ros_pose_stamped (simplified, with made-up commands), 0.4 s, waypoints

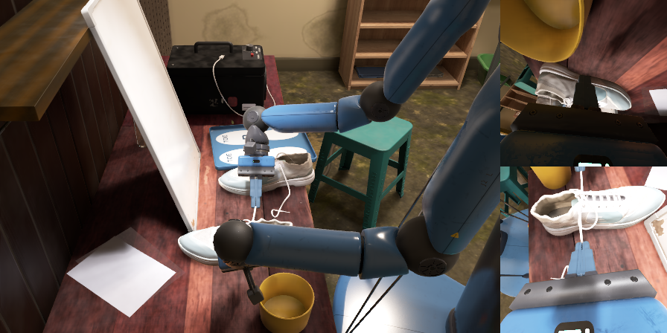R 484 -64 66, -17 69 -70, 97 24 0, 1. L 453 138 68, 2 -52 -85, 93 32 -17, 0. Base. Camera 293 772 825, 19 -78 -60, -97 -25 1
right_pose: {position: {x: 0.4838, y: -0.0640, z: 0.0657}, orientation: {x: -0.570, y: -0.726, z: -0.239, w: 0.302}}
right_gripper: {position: 0.0006}
left_pose: {position: {x: 0.4530, y: 0.1377, z: 0.0677}, orientation: {x: 0.541, y: 0.796, z: -0.218, w: 0.163}}
left_gripper: {position: 0.0000}
base: {forward: 0.0000, left: 0.0000, turn_left: 0.000}

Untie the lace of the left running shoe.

right_pose: {position: {x: 0.4970, y: -0.1103, z: 0.0877}, orientation: {x: -0.570, y: -0.726, z: -0.238, w: 0.303}}
right_gripper: {position: 0.0005}
left_pose: {position: {x: 0.4406, y: 0.2172, z: 0.0981}, orientation: {x: 0.699, y: 0.672, z: -0.147, w: 0.197}}
left_gripper: {position: 0.0002}
base: {forward: -0.0002, left: -0.0002, turn_left: 0.000}
